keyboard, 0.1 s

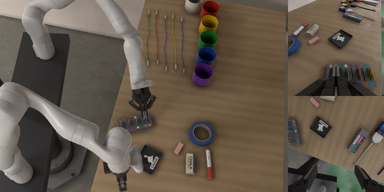R -37 1221 340, 2 100 3, 16 3 -99, 85. L 53 1363 649, 17 73 -66, -97 0 -25, 0. Camera 1450, 3 88 47, 100 -4 0

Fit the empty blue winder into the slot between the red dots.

L> a9 r7 s2
